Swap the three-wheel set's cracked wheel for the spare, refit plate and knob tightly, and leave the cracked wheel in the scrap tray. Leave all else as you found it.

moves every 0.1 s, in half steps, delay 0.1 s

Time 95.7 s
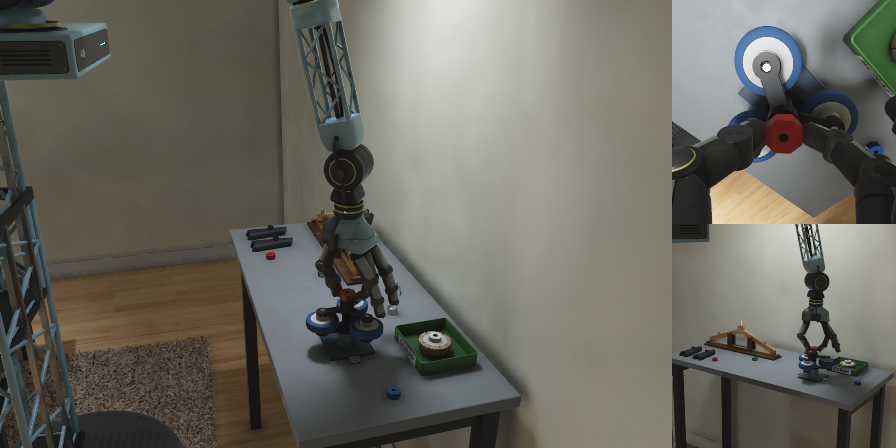C522 R507654527500600500572500430027t500474675i530595676m500524677r470595676e471477541

R499506499500612500500
R499504499499612501500
R499504499499612501500
R499506499500612500500
R499506499500612500500
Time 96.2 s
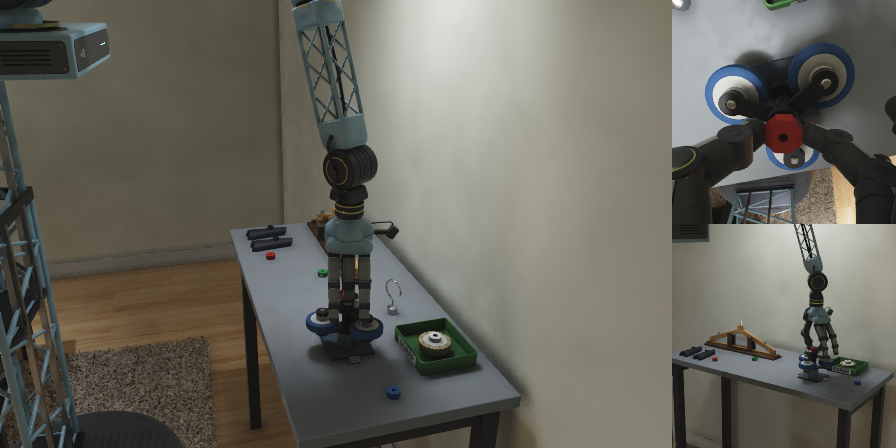C522 R507654527500600500480500402027t500474675i530595676m500524677r470595676e472479553

R499504499500612500500
R500506500500610500500
R500506500500604500500
R500504500500600500500
R500506500499584501500
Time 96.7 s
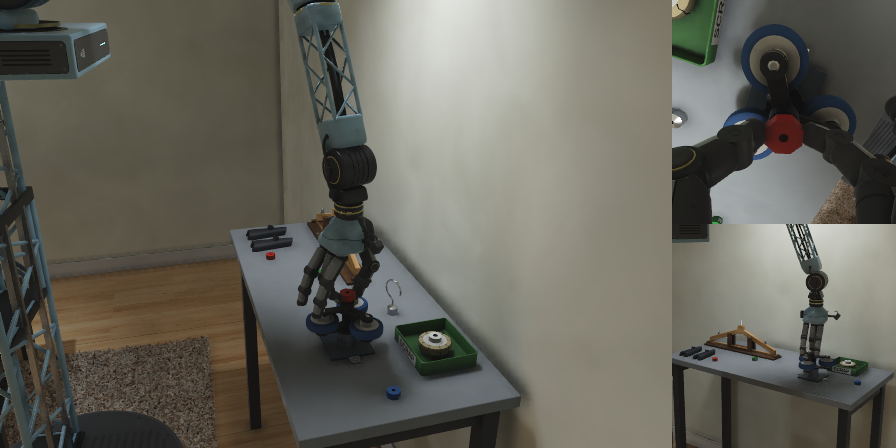C522 R507654527500600501408501460027t500474675i530595676m500524677r470595676e471484566

R500506500499548501500
hold
hold
R500506500500496500500t500517494m500475490
R500506503500494500500t500507498m500489497
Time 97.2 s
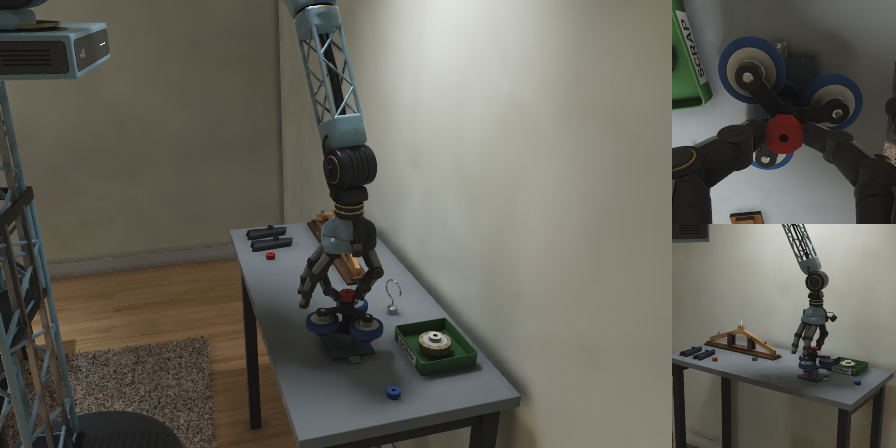C522 R507654527500600500401500490027t500474675i530595676m500524677r470595676e471485570

Rt500499500m500499500
Rm500501500
Rt500499500
R500506503500492500500t500499500
R499506501500460500500t500498500m500501500
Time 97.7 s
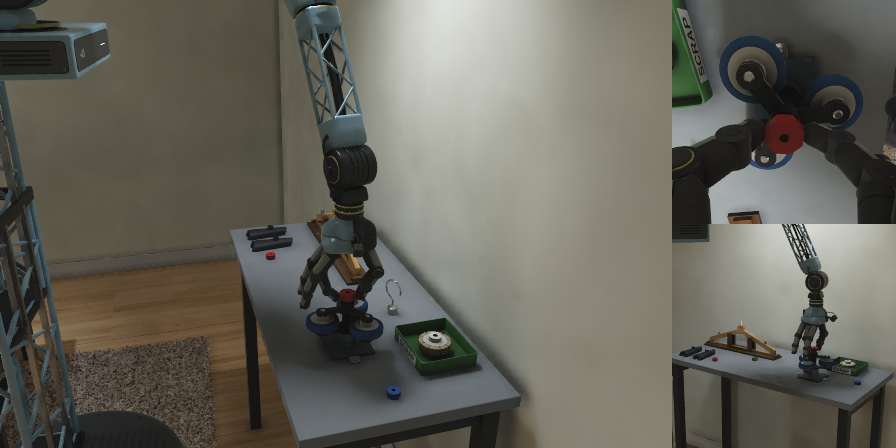C522 R507654527500600500401500488031t500472675i530595676m500526678r470595676e471485569

R500504500500424500500t500495500i500507497m500504500r500507497
R500502497500404500500t500494500i500516491m500506500r500517491
R500502500501400501500t500495500i500517491r500517490
R499502501501396501500t500498500i500516490m500502500r500516489
R501500501501392499500i500514490r500514489
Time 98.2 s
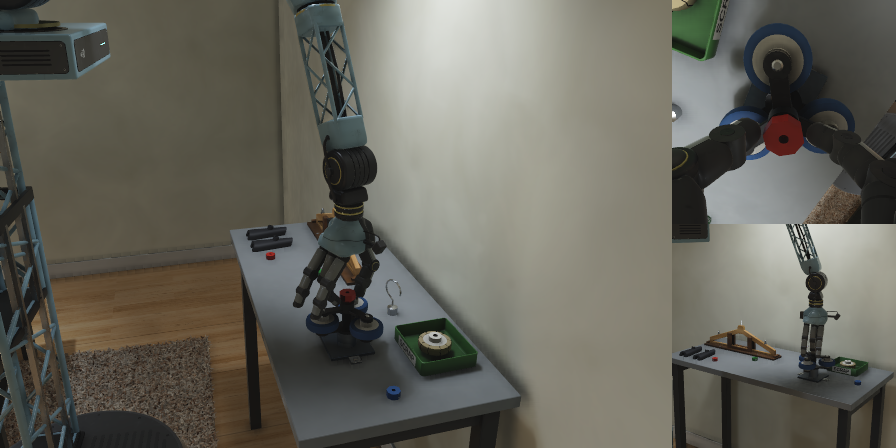C522 R506655527499600500433499426043t500466675i530611668m500532678r470611668e472482559

R501500499501390499500i500511491r500511491
R500502497500388500500
R497502500500388500500i500504497r500504497
R500502500500388500500
R500502500501390501500
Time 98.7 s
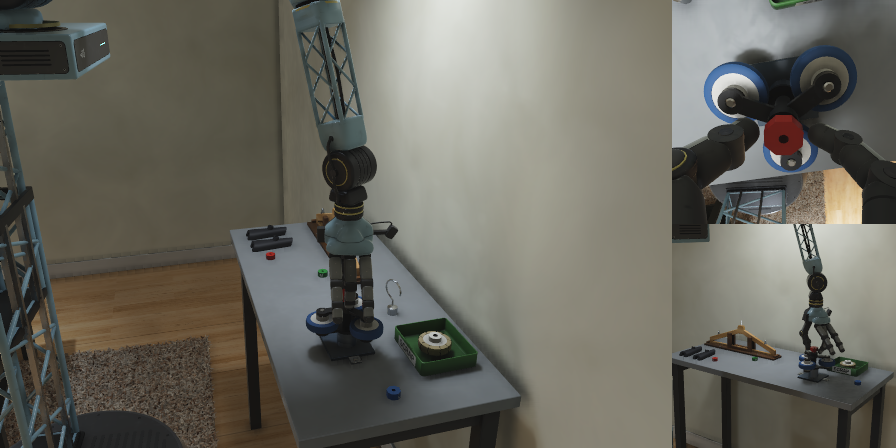C522 R507654527500600500526500403043t500466675i530625657m500532678r470624657e471478545

R500502500501390501500
R500502500500390500500
R500502500500388500500
R500502500500388500500
R500502500500390500500
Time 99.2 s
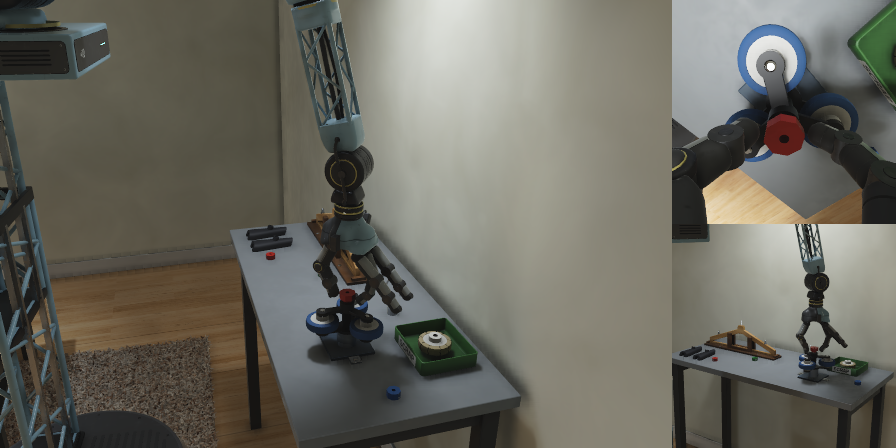C522 R507654527500600500595500470043t500466675i530624657m500532678r470625657e470478535

R500502500500390500500
R499502499500388500500
R500502500501388501500
R499502499501390501500
R500502500500390500500
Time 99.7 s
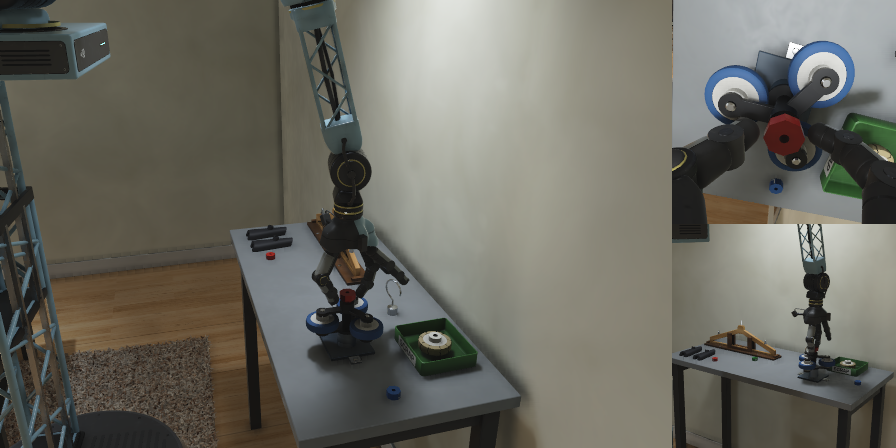C522 R507654527500600500577500564043t500466675i530624657m500532678r470625657e469478525

R500502500500390500500
R500502500500390500500
R501502499500388500500
R500502500500388500500
R501502501500390500500
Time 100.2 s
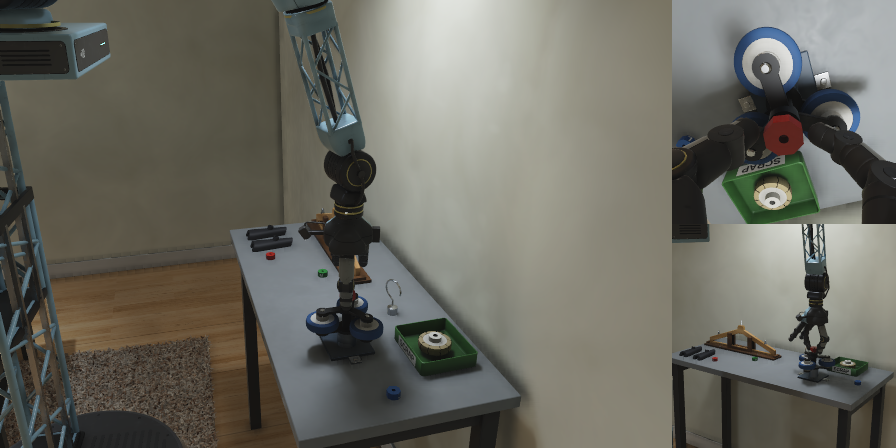C522 R507654527500600500488500599043t500466675i530624657m500532678r470625657e466480514

R499504501500390500500
R500504500500392500500
R500502500500396500500
R500502500500400500500
R500502500501402501500
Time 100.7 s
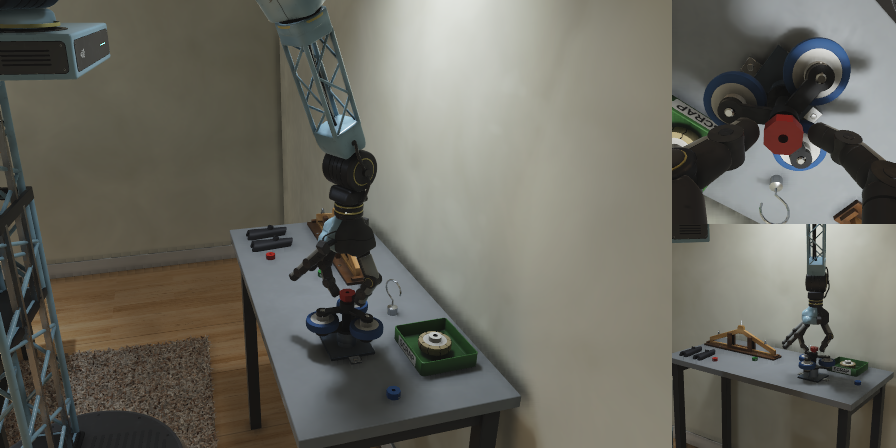C522 R507654528500600500411500546043t500466675i530624657m500532678r470625657e462484501

R500504500501406501500
R500502500500408500500e471512440
R499504501500408500500e458532416
R497504500500410500500e448552404
R500502497501422499500e446552411
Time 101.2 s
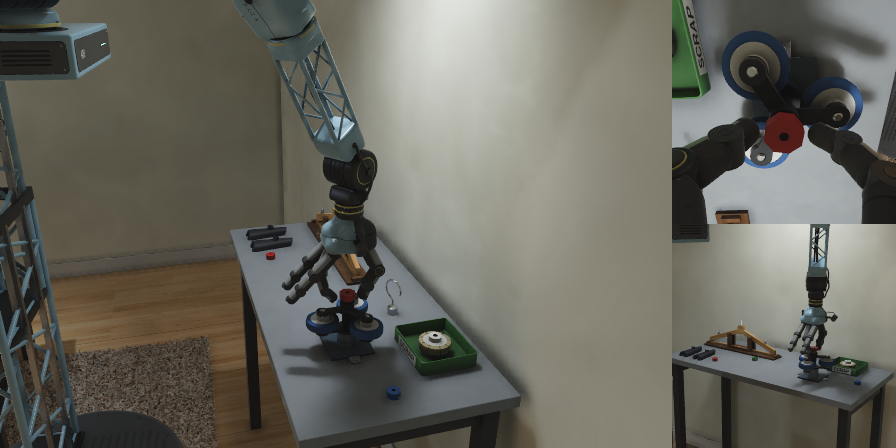C522 R506654528499600500407499464043t500466675i530624657m500532678r470625657e454494484

R503502500501454499500
R503500503501484499500
hold
R500502500
Rt500502500m500498500
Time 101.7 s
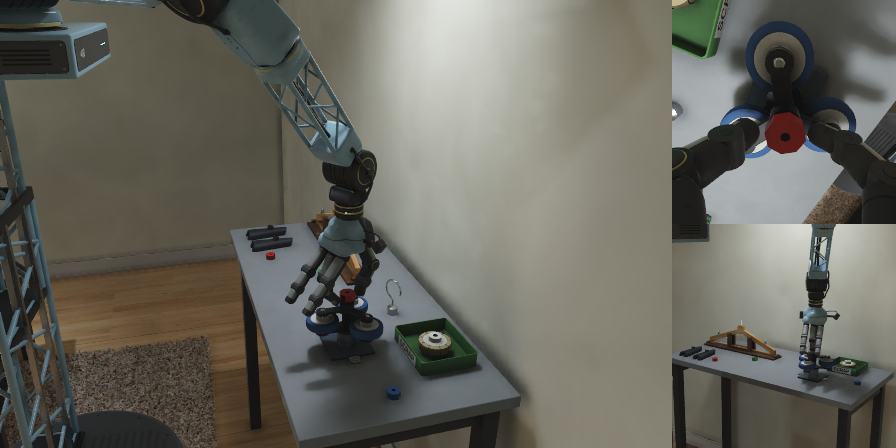C522 R507654528500600500421500439043t500466675i530624657m500532678r470625657e451499478

R499502499500502500500t500505500m500495500
R500502500500504500500t500508500m500492500e497486492
Rt500501500m500499500e494488492
Rt500506498i500498501m500490497r500496503
Rt500514495i500495504m500478492r500493506
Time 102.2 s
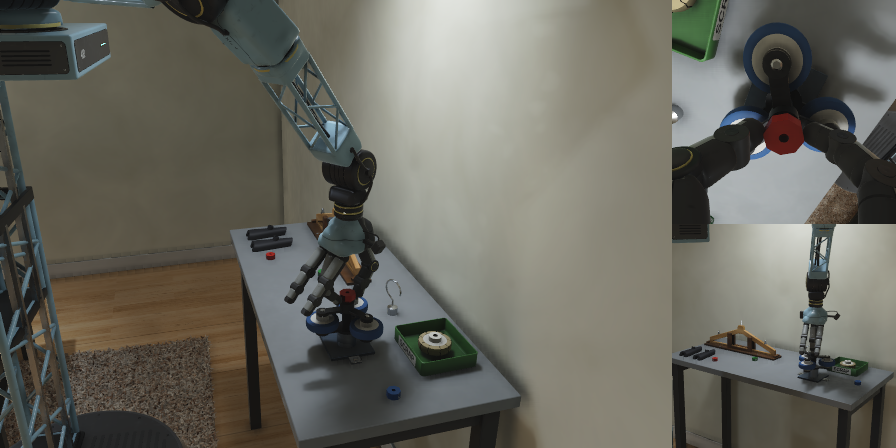C522 R506654528500600500419500441034t500470676i530624658m500527678r470625657e450500478

R501502501500510500500t500522492i500493506m500468486r500493506e504474507
R500502503500544500500i500492506m500470487r500492506e525442540
R499502501500574500500t500521493i500492506m500469487r500492506e546416579
R499500501500590500500i500492506r500492506e553408602
R500500500500594500500i500492505r500492505
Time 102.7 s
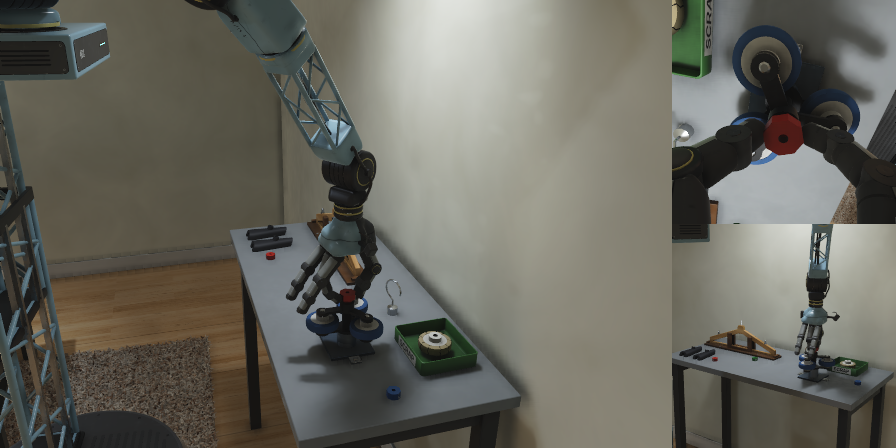C522 R506654528500600501404500472028t500473675i530613666m500524677r470613666e458489491

R500500500499596501500i500492505r500492505e523452557
R500500500499596501500i500492505r500492505
R500502500500598500500t500521492i500492505r500492505
R500500500500600500500
R499500499500602500500
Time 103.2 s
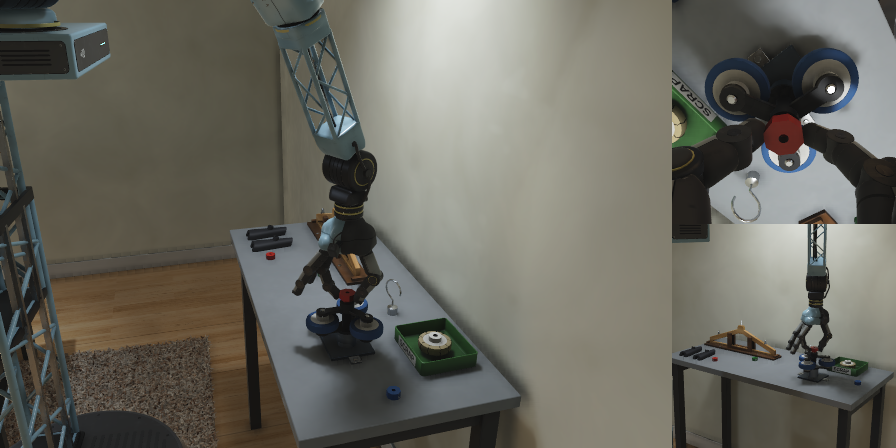C522 R507654528500600500417500555028t500473675i530601674m500524677r470601674e463483505

R499502499500606500500
R500500500500610500500
R499500499500614500500
R499502499499614501500
R499500499499614501500
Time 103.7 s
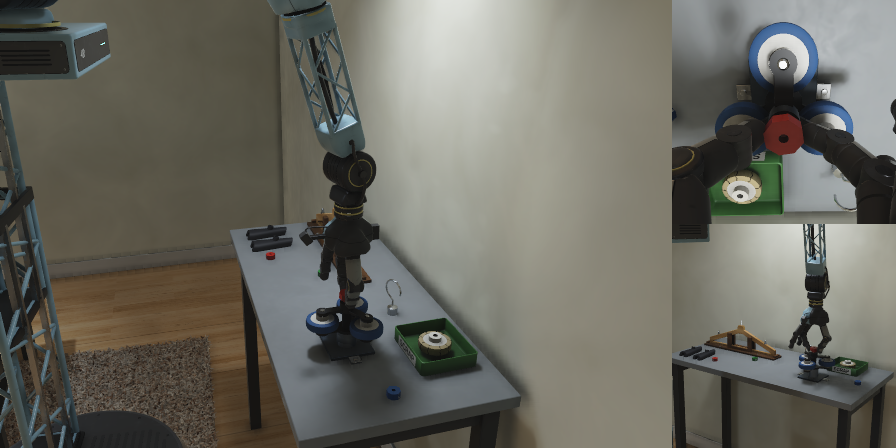C522 R507654527500600501499499600028t500473675i530599675m500525677r470599675e467479517

R499500499500614500500
R499500499500612500500
R499500499500612500500
R500502500500614500500
R500500500500614500500
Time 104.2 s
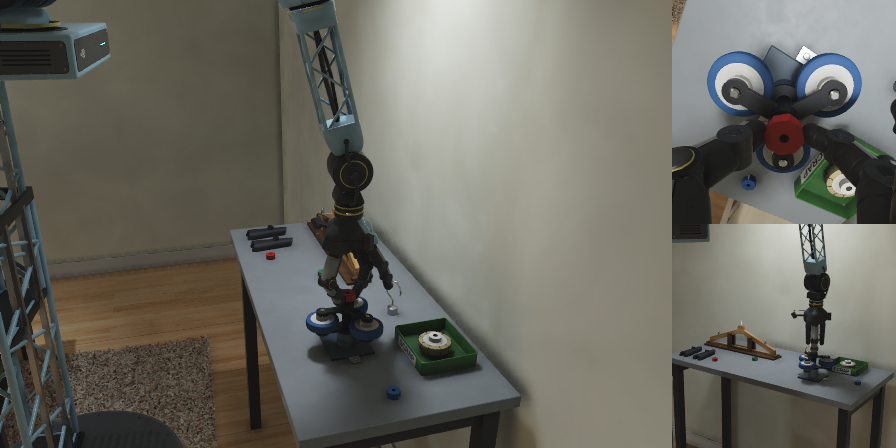C522 R507654527500600500584500554028t500473675i530599675m500525677r470599675e469478528

R499500499500612500500
R500502500500612500500
R500500500500614500500
R500500500500614500500
R500502500500612500500
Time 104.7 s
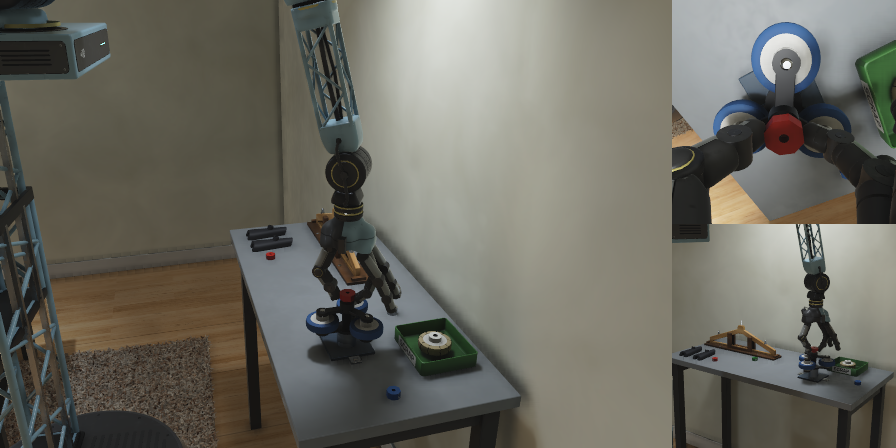C522 R507654527500600500590500456028t500473675i530599675m500524677r470599675e471478538

R500500500500612500500
R500500500500612500500
R500502500501614501500
R500502500500614500500
R500502500500614500500
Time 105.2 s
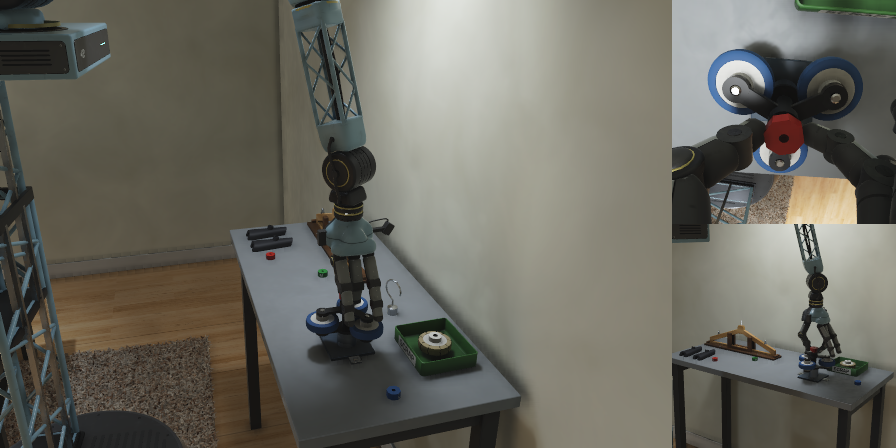C522 R507655527500600501510501401028t500473675i530599675m500524677r470599675e472479549

R500502500500612500500
R500502500500612500500
R500502500500610500500
R500502500500606500500
R500502500500602500500
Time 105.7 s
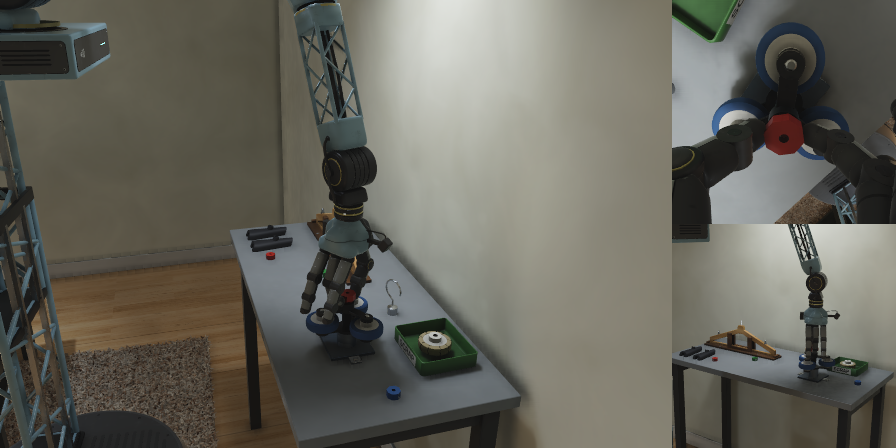C522 R507655527500600500422500438028t500473675i530599675m500524677r470599675e471483562

R500502500500598500500
R500502500500584500500
R500502500500548500500
R500502500500516500500
hold
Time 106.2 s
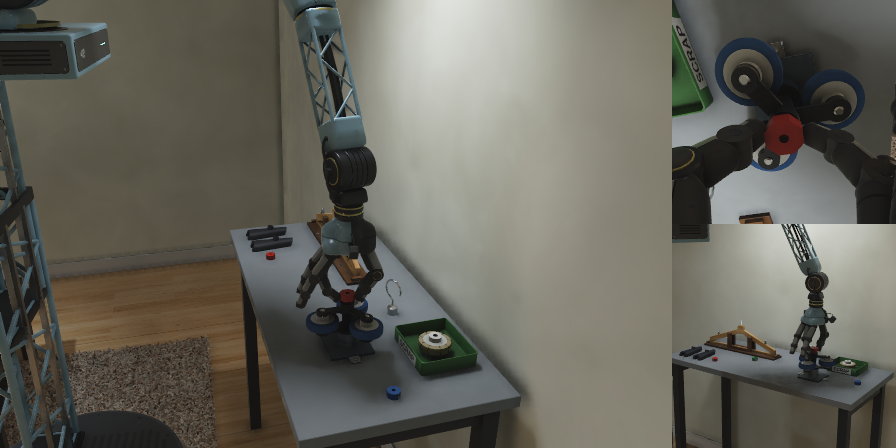C522 R507655527500600500400500499028t500473675i530599675m500524677r470599675e471486570

hold
Rt500513495m500479492
R500502500500496500500t500503499m500495499
Rt500499500m500500501
Rm500501500
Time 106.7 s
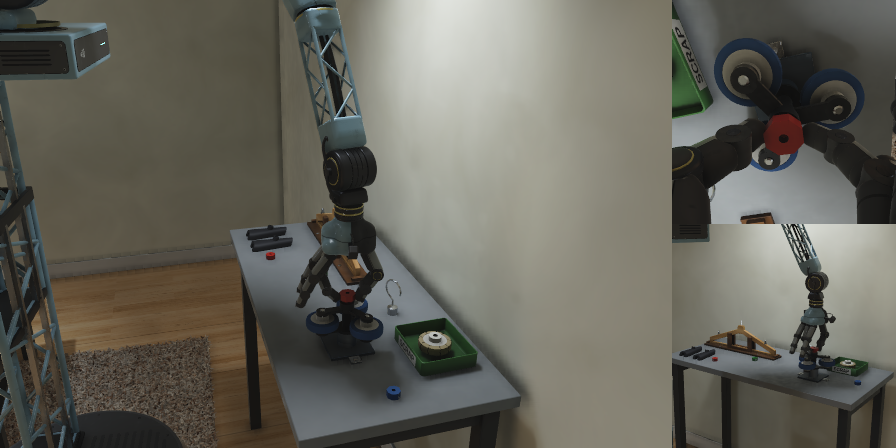C522 R507655527500600500400500497031t500472675i530599675m500526678r470599675e471486570

R500502500t500499500
R500502500500494500500m500500499
R500502500500462500500t500497500m500503500
R500502500500428500500t500497500m500503500
R500502497500406500500i500503498r500503498
R500502497500400500500t500498500i500514492m500502500r500514491
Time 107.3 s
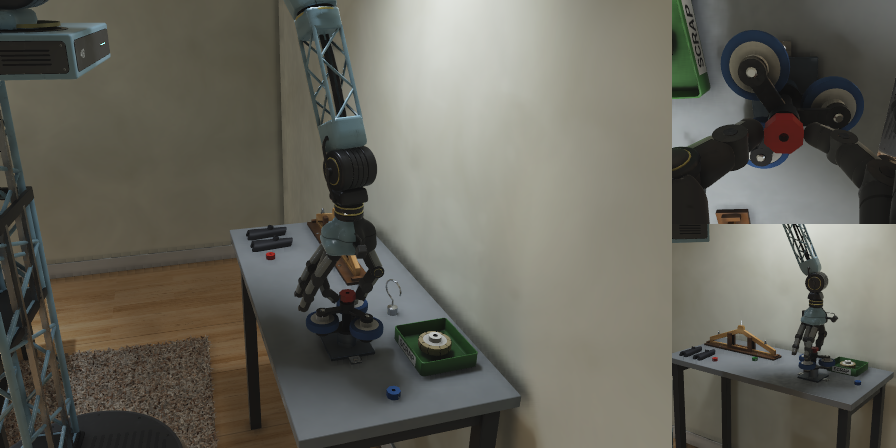C522 R507655527500600500407500464037t500469675i530599675m500529677r470599675e471484564

R501502499500398500500i500519487r500516490
R500502500500394500500i500517488m500502500r500516489
R500500500500392500500t500499501i500510492m500501501r500513490
R499500499501390499500i500509493r500509492
R500502500501388499500r500506495
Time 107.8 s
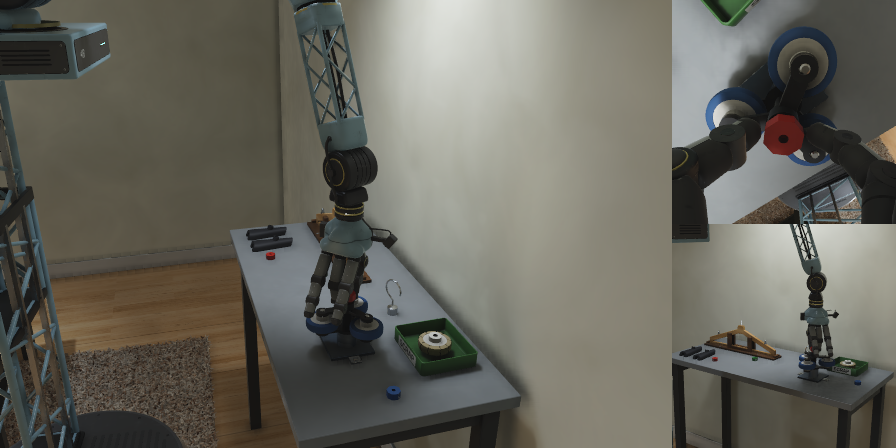C522 R507654527500600500474500403041t500467676i530620662m500531678r470620661e472480551

R499502499500388500500i500504496
R500502500500388500500i500504496
R500502500500388500500i500504496
R500502500501388501500i500505496
R500502500501388501500
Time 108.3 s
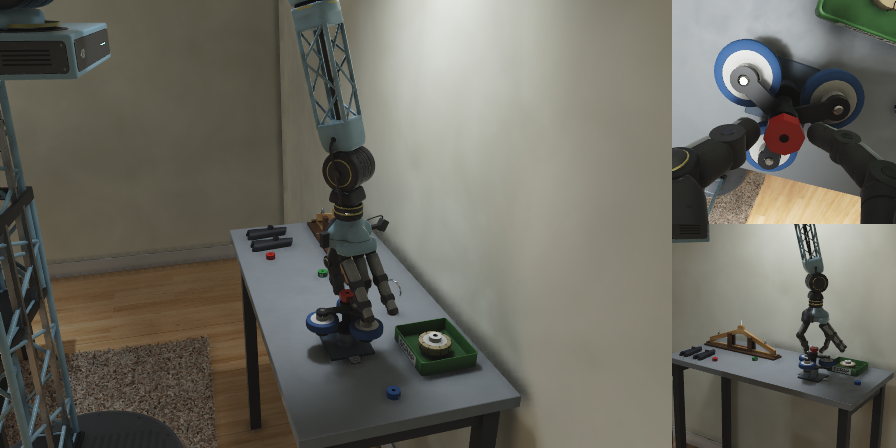C522 R507655527500600500568500427042t500466676i530621660m500531678r470624657e471478540

R500502500500388500500i500503497
R500502500500388500500
R500500500500388500500
R501502499500388500500
R500502500500388500500
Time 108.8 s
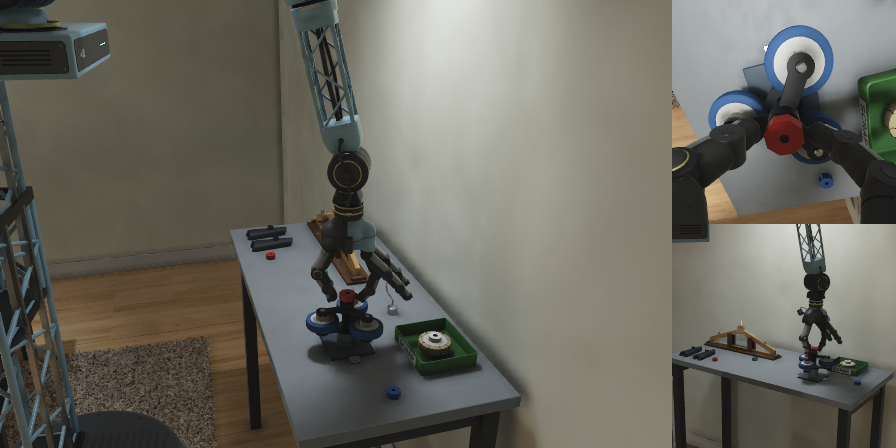C522 R507654527500600500598500519042t500466676i530625657m500531678r470624657e470478530

R499502499500388500500
R500502500500388500500
R500502500500388500500
R500502500500388500500
R500502500500388500500
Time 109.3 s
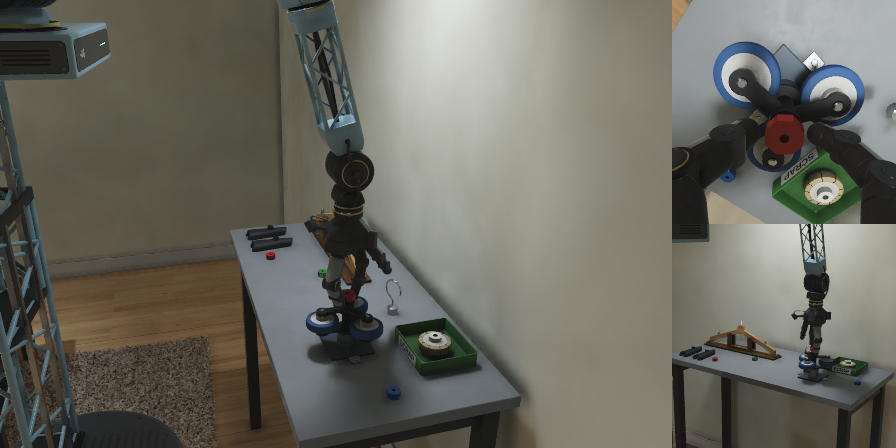C522 R507654527500600500536500593042t500466676i530625657m500531678r470624657e468479520

R500504500500388500500
R500502500500388500500
R500502500500388500500
R500502500500390500500
R500504500500394500500
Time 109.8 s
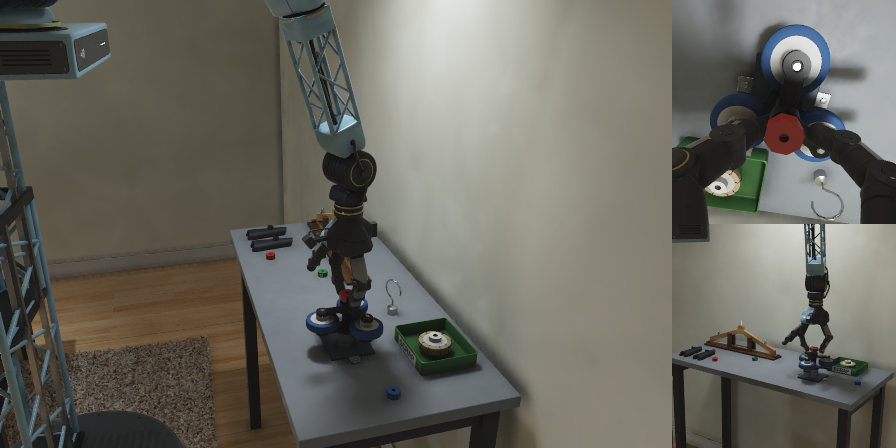C522 R506654528500600500440500580042t500466676i530625657m500531678r470624657e464482507

R500502500500398500500
R500502500500400500500
R500502500500404500500
R499504501500406500500e477508451
R500502503500426500500e473512444
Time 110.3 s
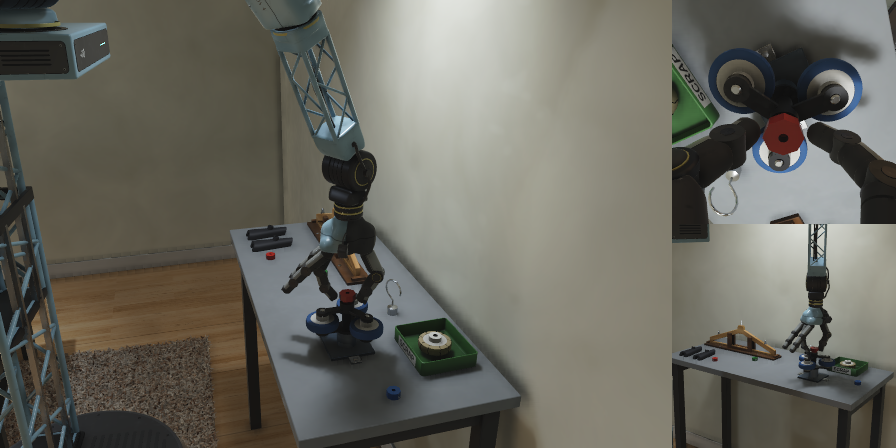C522 R507654528500600500400500503042t500466676i530625657m500531678r470624657e460487495

R500502500500462500500
hold
hold
hold
R500504500500502500500t500504500m500496500
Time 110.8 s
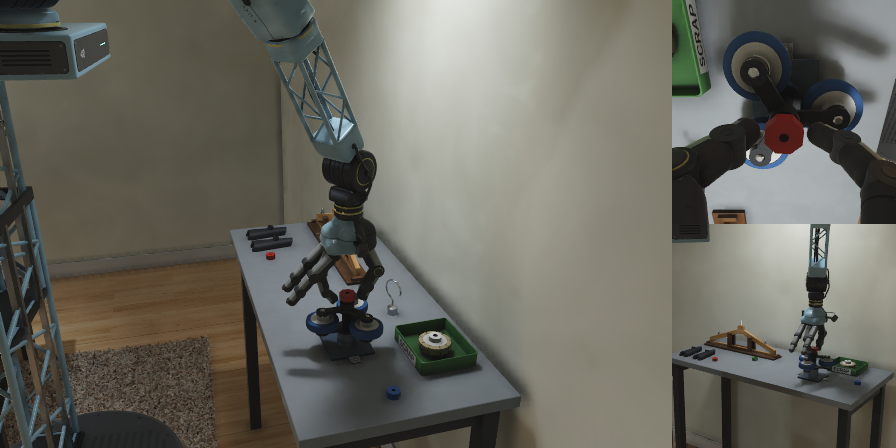C522 R507654528500600500403500478042t500466676i530625657m500531678r470624657e458489491

R500504500500504500500t500506500m500494500
Rt500506500
Rt500506500m500494500
Rt500502499m500496499
R500502500500506500500t500509497i500496504m500485495r500496503
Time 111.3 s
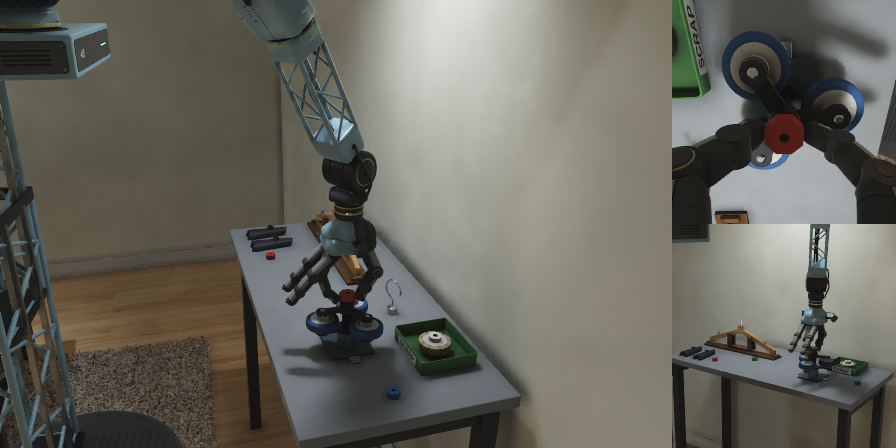C522 R507655528500600500402500479031t500472676i530625657m500526679r470624657e458490491

R499502501500538500500t500517493i500493506m500474489r500493506e514462535
R500502500500574500500t500518493i500493506m500473488r500492506
R501500501500594500500t500519493i500492506m500473489r500492506
R500500500500600500500i500492506r500492506
R500500500500602500500i500492506r500492505
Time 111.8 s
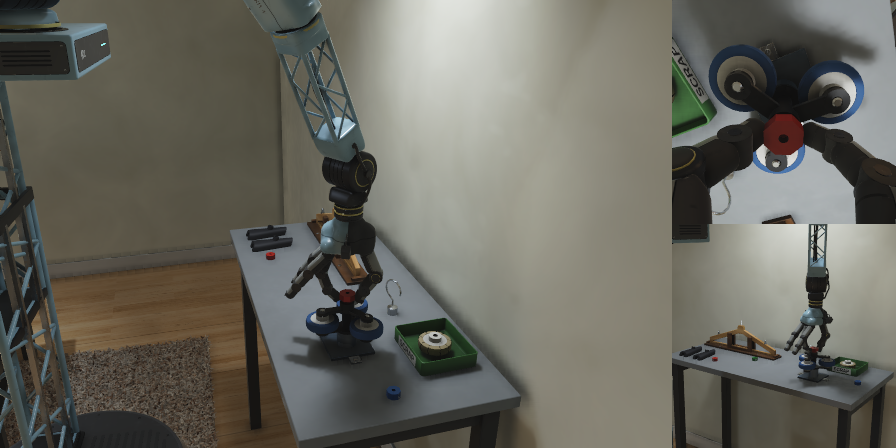C522 R507655528500600500405500531027t500473675i530616664m500524678r470615665e462485501

R500500500500602500500i500492505r500492505
R500500500500604500500i500492505r500492505
R499500499500610500500i500492505r500492505
R499500499500614500500i500492504r500492505
R497500500500616500500i500495503r500493504
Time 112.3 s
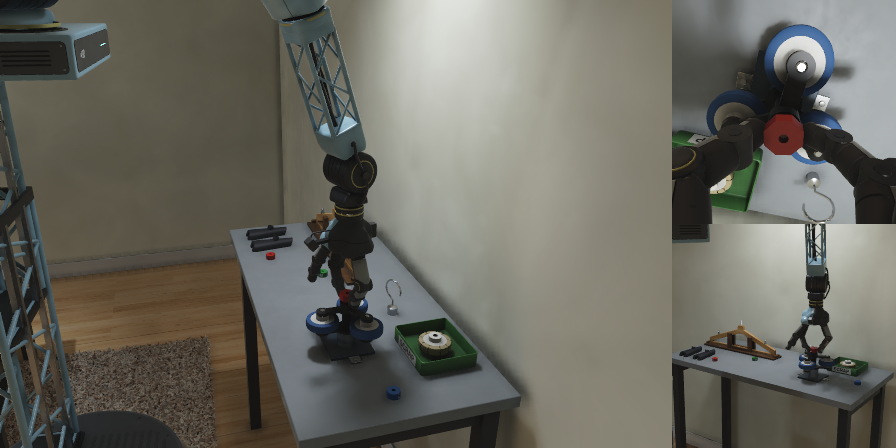C522 R507655528500600501470500595027t500473675i530604672m500524678r470602673e466481513

R497500500499614501500i500496502
R497500500499614501500i500496501r500498501
R497500500500616500500i500498501r500499500
R497500500500616500500i500497501
R499500501500616500500
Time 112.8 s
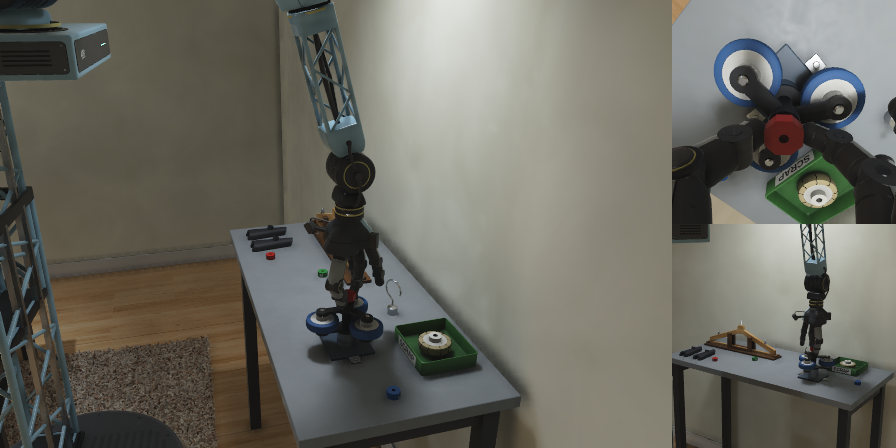C522 R507655527500600500566499575027t500474675i530597675m500524678r470596676e469479525

R499500501499614501500r500498501
R499500501500612500500
R499500501500600500500
R499500501500586500500
R499500501500584500500
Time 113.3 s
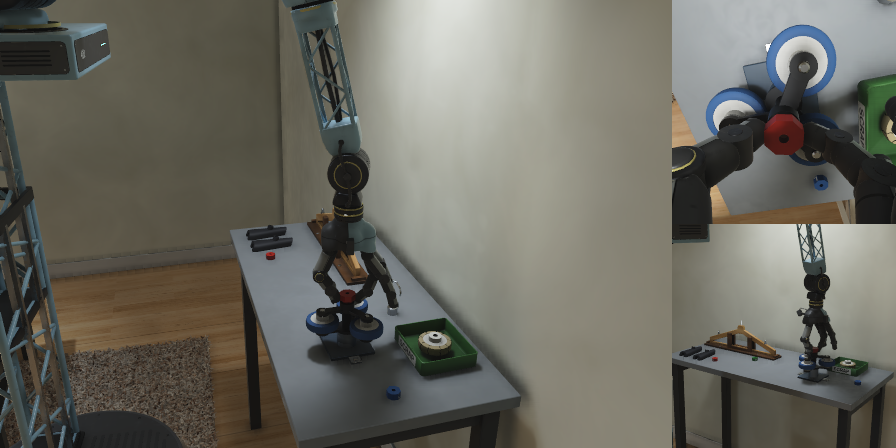C522 R507655527500600500599500488027t500474675i530595676m500524678r470595677e470478534

R499500501500596500500
R500500500500608500500
R500500500500614500500
R501500501500614500500
R501500501500614500500
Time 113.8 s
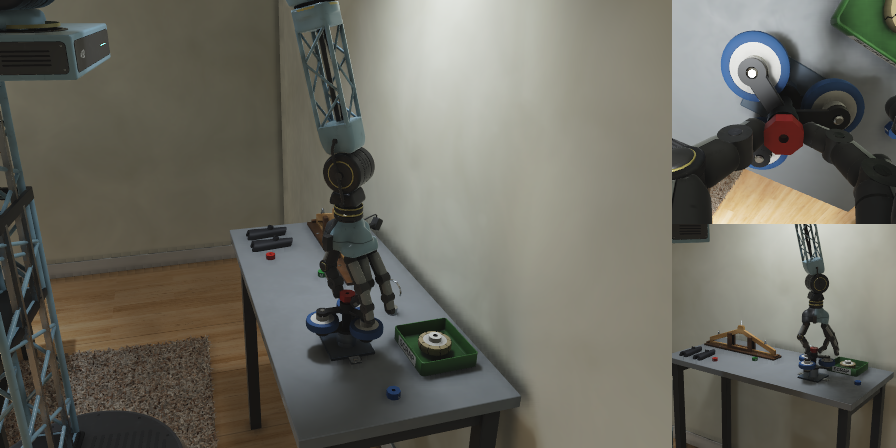C522 R506655527500600500551500414027t500474675i530595676m500524678r470594677e471479543

R501500501500616500500
R501500501500616500500
R501500501500614500500
R500500500500612500500
R500500500500610500500
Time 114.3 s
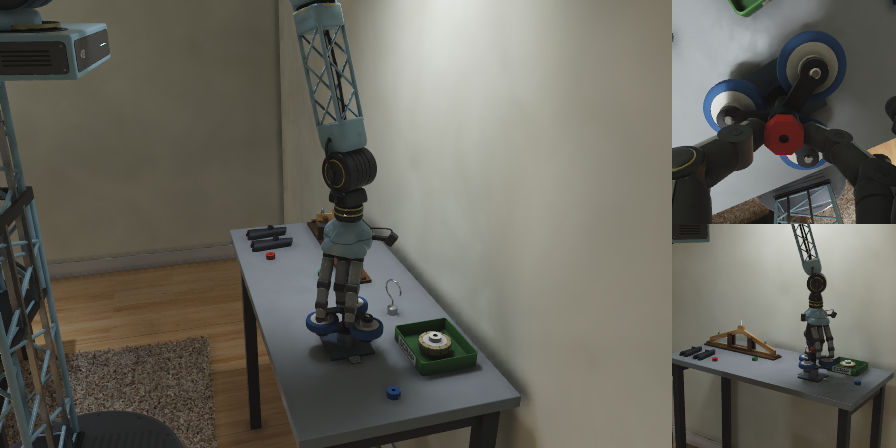C522 R506655527500600500453500412027t500474675i530595676m500524678r470594677e472482557

R500500500500606500500
R500500500500602500500
R500500500500598500500
R500500500500596500500
R500500500500594500500
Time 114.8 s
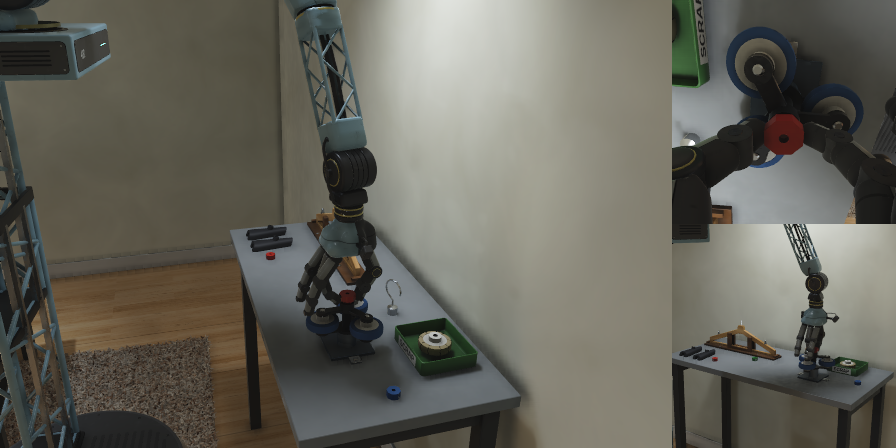C522 R507655527500600500401500484027t500474675i530595676m500524678r470594677e471486569

R500500500500594500500
R500500500499594501500e490508554
R497500500499592501500e483526585
R497502500499590501500e476550604
R499500501499574499500e474548594
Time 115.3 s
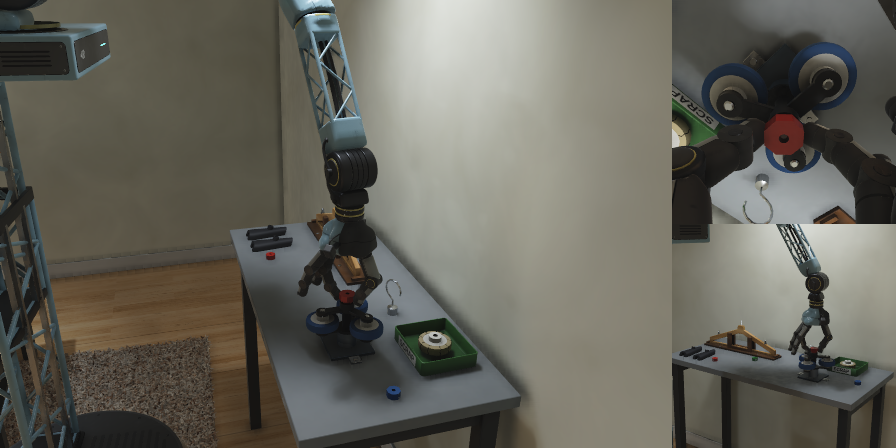C522 R507655527499600500422499563027t500473675i530595676m500524678r470594677e468496585

R499500501499542499500t500517494m500474490
hold
hold
R499500499t500515495m500478492
R500500497500496500500t500506498m500491497
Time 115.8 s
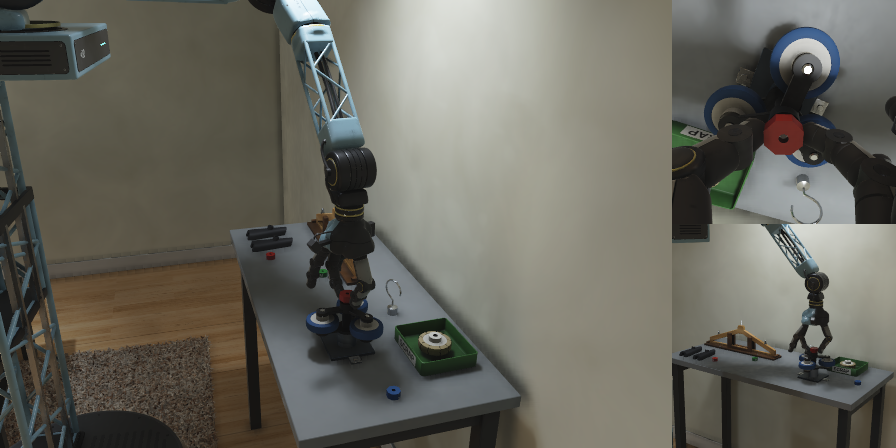C522 R507655527500600500441500581027t500473676i530595676m500524678r470594677e466500591

Rt500499500m500500501
Rm500501500
Rt500499500
R500502500500494500500t500499500m500500499
R499502499500464500500t500498500m500501500e505466483
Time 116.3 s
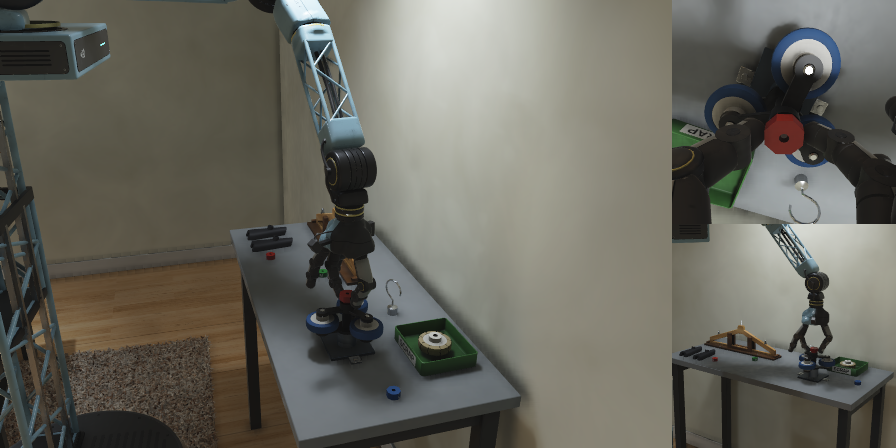C522 R507655527500600500440500580032t500471676i530595676m500526678r470594677e466500591

R499502499500434500500t500494500i500507497m500506500r500507497e515434443
R499502499500414500500t500494500i500517491r500517491e523410400
R501502499500408500500t500496500i500517490r500521487e518416396
R503498500500404500500t500499500i500516489m500501500r500518487
R500500503501404501500i500514489r500512491
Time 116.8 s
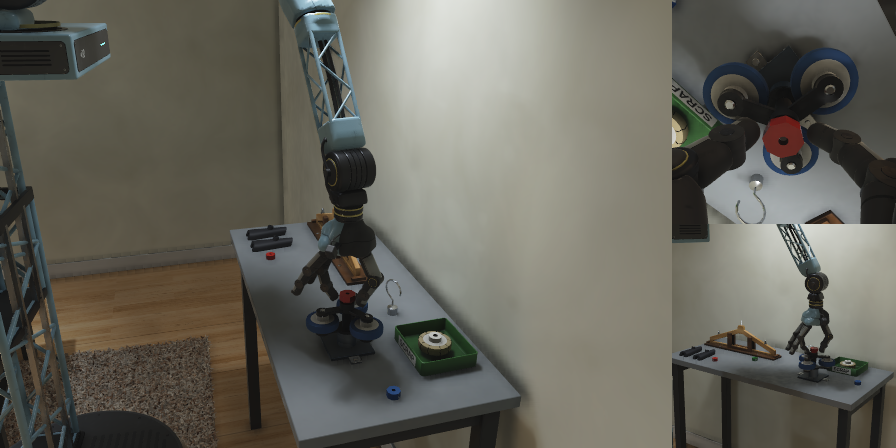C522 R507655527500600500404500528043t500466676i530611668m500532678r470612667e471487571

R499502501501404501500i500511492r500509493
R500502500500402500500i500507494
R501502499500400500500r500503497
R500502500500396500500r500501499
R499502501500392500500i500501499
